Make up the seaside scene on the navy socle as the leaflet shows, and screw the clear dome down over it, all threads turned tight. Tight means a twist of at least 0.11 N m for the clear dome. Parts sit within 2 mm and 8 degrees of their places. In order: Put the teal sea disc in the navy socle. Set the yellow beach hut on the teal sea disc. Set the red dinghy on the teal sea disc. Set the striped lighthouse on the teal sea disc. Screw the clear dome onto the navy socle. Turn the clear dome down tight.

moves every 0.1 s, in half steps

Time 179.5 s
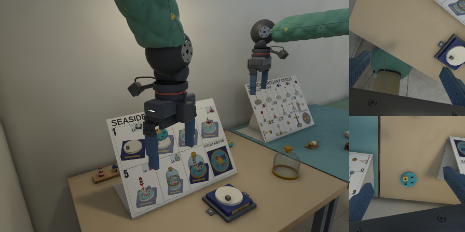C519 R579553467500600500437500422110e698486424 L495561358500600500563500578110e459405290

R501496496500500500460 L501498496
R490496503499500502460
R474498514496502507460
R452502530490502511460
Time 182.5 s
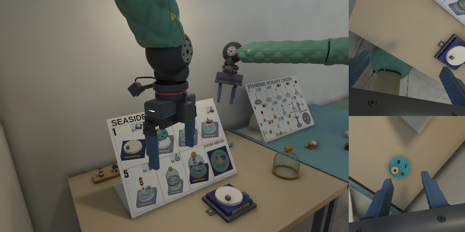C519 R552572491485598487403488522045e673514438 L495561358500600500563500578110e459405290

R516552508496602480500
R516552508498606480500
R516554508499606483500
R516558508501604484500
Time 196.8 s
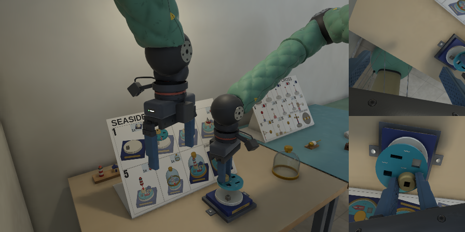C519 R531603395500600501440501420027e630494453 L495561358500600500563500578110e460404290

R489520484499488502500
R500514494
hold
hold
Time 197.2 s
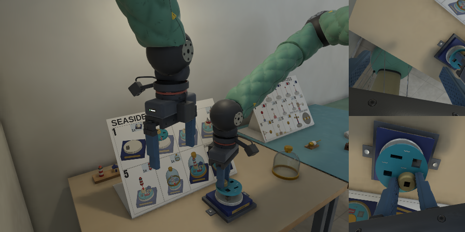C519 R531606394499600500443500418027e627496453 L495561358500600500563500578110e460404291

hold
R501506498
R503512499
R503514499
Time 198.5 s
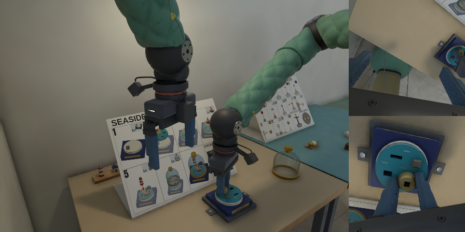C519 R531612394500600501443500418027e625499453 L495561358500600500563500578110e460404290

hold
R501504496500500500500
hold
hold
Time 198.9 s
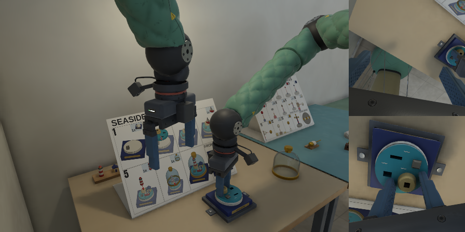C519 R531613394500600500443500418038e625499453 L495561358500600500563500578110e460404290

R501500498
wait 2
R501480498 L506504481
R501456498500500500496e506478500 L511512461e481518500
R496428499500502500500e513464500 L516516446e457530490
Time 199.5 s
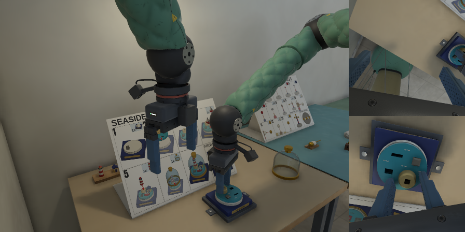C519 R531609394500600500443500418037e626497453 L496563354500600500563500578110e459404290

R490408499500506500500e515460499 L519518439e439544481
R477398505500512500500e509460499 L519520437e433552479
R501520496500498500500e491510501 L497500497
Re490532499 L497502497
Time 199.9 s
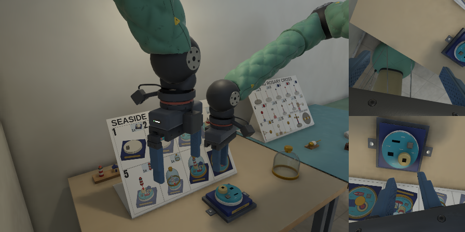C519 R528593395499600500439499421034e628491453 L498564350500600500563500578110e456406288

hold
R497492497
hold
Le500508513
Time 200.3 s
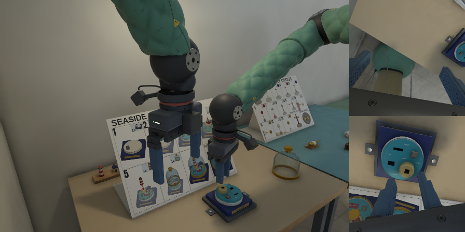C519 R531602394499600500442499419034e627494453 L497564350500600500563500578110e456406288

Le511502516
Le520498522
Le518498521
hold
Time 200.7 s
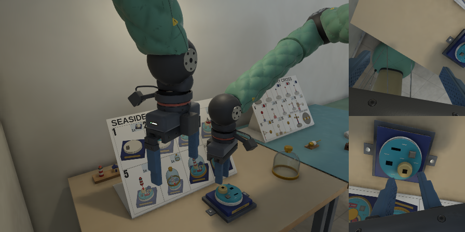C519 R530602394500600500442500418034e628494453 L497564350500600500563500578110e461403290

hold
hold
hold
R497476495
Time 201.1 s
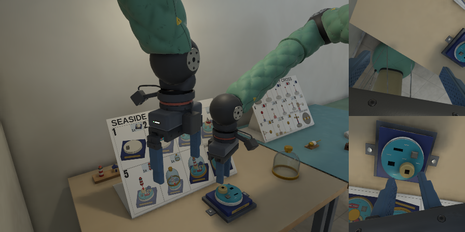C519 R531602394499600500442499419034e628494453 L497564350500600500563500578110e461403290

R497454497
R491426501500506500500
R478410507500516500500e499464497
R447406520500530500500e474456502
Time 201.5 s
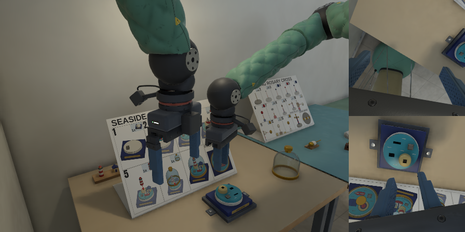C519 R528589395499600500438499422034e631489453 L497564350500600500563500578110e461403291

R419414534501544498500 Le487516506
R402422541501554498500
R394426544500558500500e430468500
R392422546500560500500
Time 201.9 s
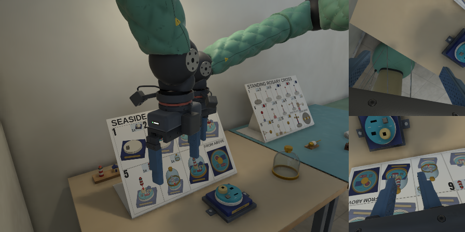C519 R509572404500600500414500449034e619481453 L497564350500600500563500578110e461403290

R396424545502560501500
R399426544502560501500
R396426545502560501500e418470491
R394424546499560502500e412468487
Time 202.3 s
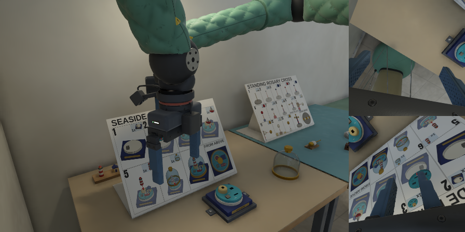C519 R490559413500600500401500486034e604473452 L497564350500600500563500578110e462403290

R392428546501560503500e410472484
R390444545502564501500e407480481
R384462549502570501500e394490477
R387500548502570501500e392512476
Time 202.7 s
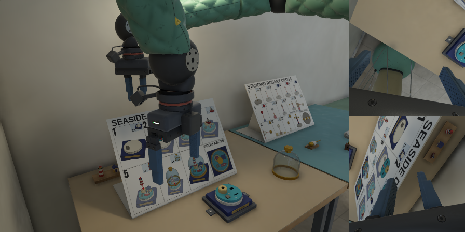C519 R464546425500600500407501537034e586467448 L497564350500600500563500578110e462403291

R391538548502570501500e386530474
R408572541502562501500e394548475
R423590535501554503500e409554476
R442598527501542503500 L503498497
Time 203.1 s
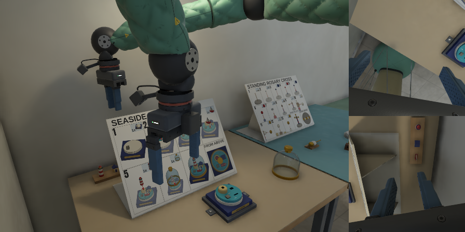C519 R443558435501600499433501575034e567473444 L497564350500600500563500578110e462403291

R460594518502532501500
R473594510502522501500
R484590505502512501500
R493580502502506501500
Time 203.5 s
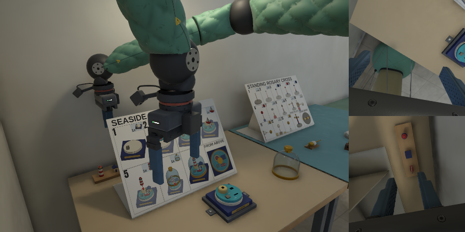C519 R436578438501600500448501585034e558484441 L497564350500600500563500578110e462402291

R498576499
R501572498e472552488
R501570498501500503500e475546487
R501568498
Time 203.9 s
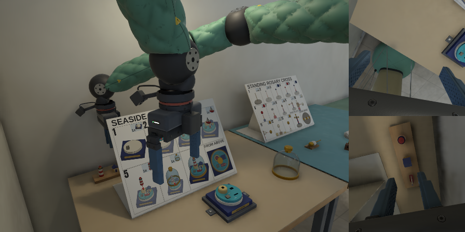C519 R436594439500600500449500586034e554492440 L497564350500600500563500578110e462402291

R501564496
R501552496
R501532498
R503516497
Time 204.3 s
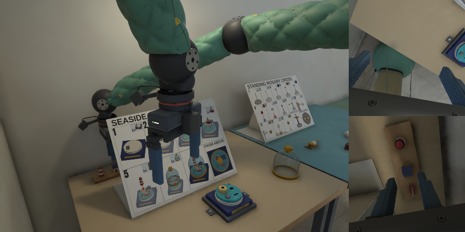C519 R436606439500600500449500586034e553499439 L497564350500600500563500578110e462402291

hold
hold
hold
hold
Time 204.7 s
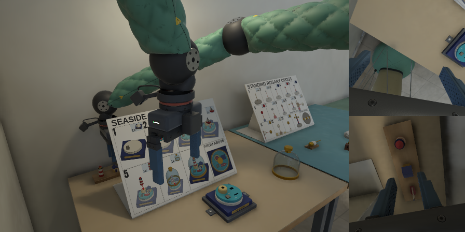C519 R436606439500600500449500586034e553499439 L497564350500600500563500578110e462402291

Re469490485
Re456464479
Re452456473
R499494496e453460471 Le482518504
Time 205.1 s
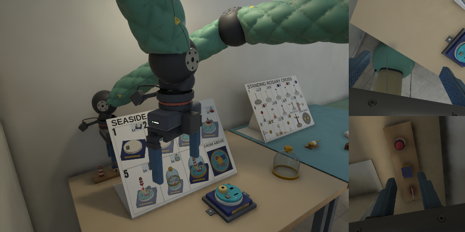C519 R436606439500600500449500586034e549492437 L497564350500600500563500578110e462402291

Re446454467
Re445450462
Re451466464
Re450470462
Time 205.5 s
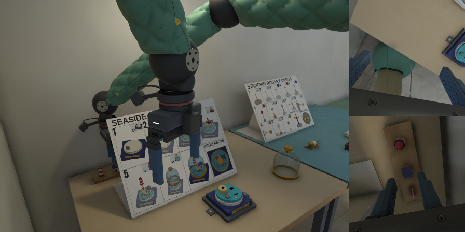C519 R436606439500600500449500586034e541478431 L497564350500600500563500578110e462402291

Re461490472
hold
hold
hold
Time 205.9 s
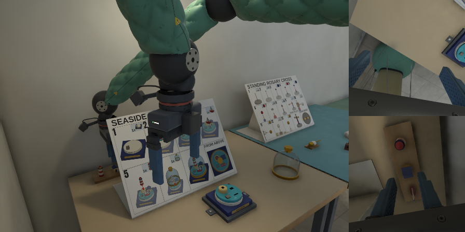C519 R436606439500600500449500586034e537473428 L497564350500600500563500578110e463402291

hold
R501498498
R503510499e495544503
R504526499e502568511
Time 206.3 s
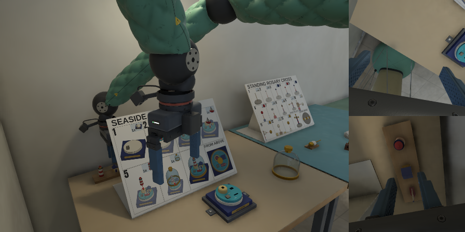C519 R436608439500600500449500586034e538475429 L497564350500600500563500578110e462402291

R506538500e506578513
R504540499e501580509
R503534497e499570504
R501522498e496560501
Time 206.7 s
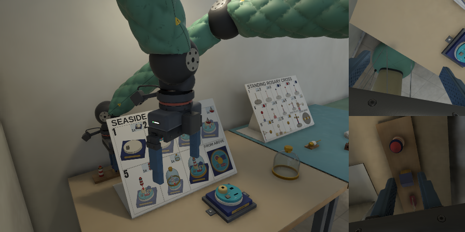C519 R437616440500600500449500586034e541486432 L497564350500600500563500578110e462402291

R501510496e496552501
R501504496e498542499
Re492536497
hold
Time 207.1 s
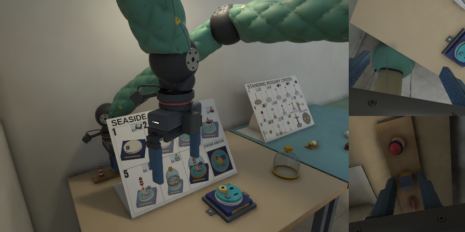C519 R437618439500600500449500586034e542490433 L497564350500600500563500578110e462402291

hold
R501496498500500500466
hold
hold
